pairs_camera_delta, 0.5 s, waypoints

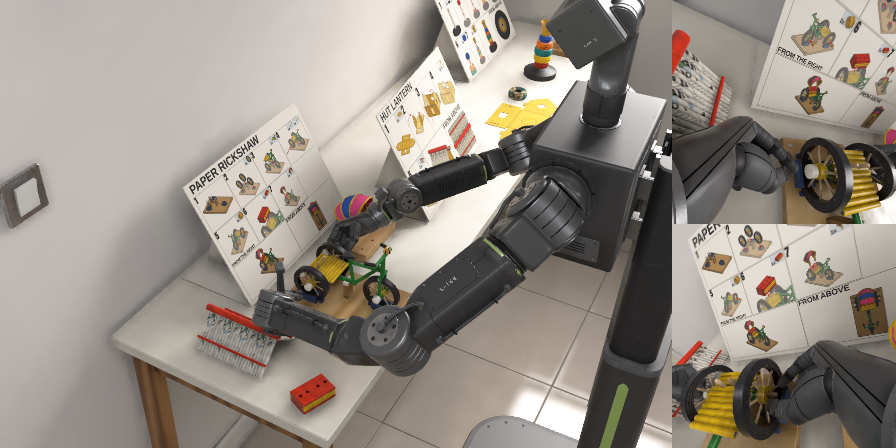R 4 66 1816, -37 85 -38, -82 -12 55, 7, tips 12 26 105, 13 56 105, 6 36 62, -8 34 56, -18 33 50. L -79 151 1705, 64 -9 76, 74 -18 -65, 0, tips 8 -40 101, 18 -39 104, 5 -37 58, -9 -35 51, -18 -33 46. Base. Camera 1984, 0 -80 -60

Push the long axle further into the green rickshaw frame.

R: grip=-7 thumb thumb_x=+0 thumb_y=+10 thumb_z=+0 index index_x=+1 index_y=-8 index_z=+0 middle middle_x=+0 middle_y=+0 middle_z=+0 ring ring_x=+0 ring_y=+0 ring_z=+0 little little_x=+0 little_y=+0 little_z=-1 | L: position x=+0 y=+0 z=+0 grip=+1 thumb thumb_x=+1 thumb_y=+1 thumb_z=+1 index index_x=+0 index_y=-1 index_z=+0 middle middle_x=+0 middle_y=+0 middle_z=+1 ring ring_x=+0 ring_y=+0 ring_z=+0 little little_x=+0 little_y=+0 little_z=+0 | base forward=+0 left=+0 turn_left=+0.0
